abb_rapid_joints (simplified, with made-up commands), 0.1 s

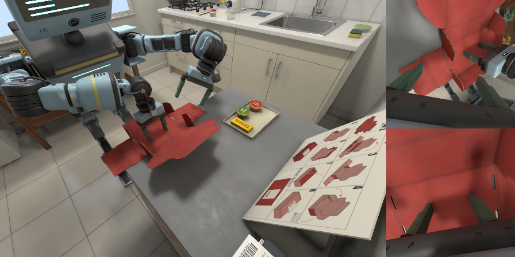R joints 135 1 -104 78 94 -76 75, 552 56 16, 17 1 -99, 3 -100 0, 74. L joints 127 43 -82 74 120 -93 5, 584 226 117, -16 -50 -85, -45 -73 51, 108. Torso joints 301. Base. Camera 1047 -163 532, -55 46 -70, 68 73 -5
T_ROB_R: MoveAbsJ [134.8,1.2,-103.9,78.5,94.2,-76.3,74.7], v10, fine, tool0;
T_ROB_R: g_MoveTo 73.9;
T_ROB_L: MoveAbsJ [127.2,43.2,-81.6,73.7,120.2,-92.6,4.5], v10, fine, tool0;
T_ROB_L: g_MoveTo 108.3;
Set_torso [300.7];
Set_base [0.0,0.0,0.0];

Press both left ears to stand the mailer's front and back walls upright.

T_ROB_R: MoveAbsJ [133.8,1.1,-104.6,78.2,93.5,-75.2,74.6], v60, fine, tool0;
T_ROB_R: g_MoveTo 74.9;
T_ROB_L: MoveAbsJ [127.7,40.0,-81.6,71.8,118.2,-96.6,-2.6], v150, fine, tool0;
